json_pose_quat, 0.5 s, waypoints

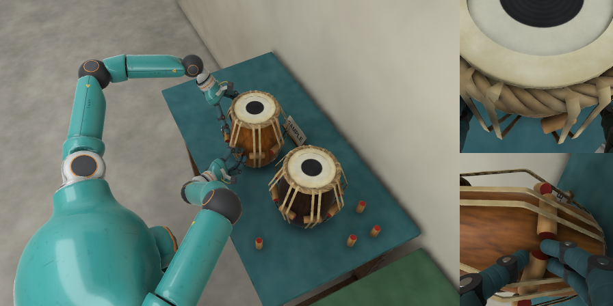R 524 227 898, 93 31 -19, -7 -37 -93, 14, tips 0 -16 145, 12 12 146, -12 18 147. L 569 348 967, 37 -41 -84, -75 -67 0, 126, tips 0 75 146, 12 -74 147, -12 -74 147. Base. Camera 204 -412 1919, 23 53 -81, 87 -49 -7
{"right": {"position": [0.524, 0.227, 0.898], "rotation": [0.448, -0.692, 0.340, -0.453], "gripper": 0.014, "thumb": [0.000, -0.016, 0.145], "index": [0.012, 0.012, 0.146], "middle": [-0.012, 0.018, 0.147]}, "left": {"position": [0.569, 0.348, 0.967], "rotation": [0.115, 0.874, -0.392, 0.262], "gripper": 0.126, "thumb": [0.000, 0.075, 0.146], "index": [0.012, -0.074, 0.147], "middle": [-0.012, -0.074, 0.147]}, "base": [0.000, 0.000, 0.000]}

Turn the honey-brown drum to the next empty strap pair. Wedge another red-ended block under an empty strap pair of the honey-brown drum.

{"right": {"position": [0.524, 0.228, 0.894], "gripper": 0.000, "thumb": [0.000, -0.010, 0.144], "index": [0.012, 0.010, 0.145], "middle": [-0.012, 0.010, 0.145]}, "left": {"thumb": [0.000, 0.074, 0.146], "index": [0.012, -0.075, 0.146], "middle": [-0.012, -0.075, 0.146]}}
